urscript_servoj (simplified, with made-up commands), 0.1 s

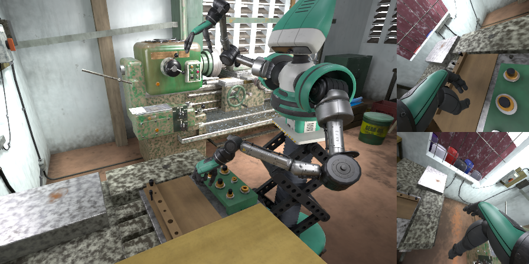R joints 109 47 -49 103 77 -115 47, 456 -202 586, 0 0 -100, 100 0 0, 96, tips 15 -12 123, 21 106 124, 4 106 125, -13 107 122, -28 104 102. L joints 17 50 -26 116 39 -62 19, 477 214 114, 0 0 -100, -95 33 0, 20, tips 15 -29 124, 24 -64 125, 7 -64 125, -10 -41 62, -22 -39 58. Torso joints 256. Base. Camera 581 959 683, -9 -90 -42, -99 10 -1
right: servoj([1.8944, 0.8121, -0.8498, 1.7923, 1.3443, -2.0047, 0.8213])
right: rq_move(0)
right: set_thumb([0.015, -0.012, 0.123])
right: set_index([0.021, 0.106, 0.124])
right: set_middle([0.004, 0.106, 0.125])
right: set_ring([-0.013, 0.107, 0.122])
right: set_little([-0.028, 0.104, 0.102])
left: servoj([0.2978, 0.8775, -0.4483, 2.0180, 0.6802, -1.0813, 0.3339])
left: rq_move(203)
left: set_thumb([0.015, -0.029, 0.124])
left: set_index([0.024, -0.064, 0.125])
left: set_middle([0.007, -0.064, 0.125])
left: set_ring([-0.010, -0.041, 0.062])
left: set_little([-0.022, -0.039, 0.058])
set_torso([0.256])
set_base([0.000, 0.000, 0.0000])

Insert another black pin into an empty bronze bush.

left: servoj([0.4622, 0.7285, -0.5178, 1.8321, 0.6118, -1.1201, 0.3229])
left: rq_move(204)
left: set_index([0.024, -0.063, 0.125])
left: set_ring([-0.010, -0.041, 0.064])
left: set_little([-0.021, -0.040, 0.058])
set_base([0.000, 0.000, -0.0003])
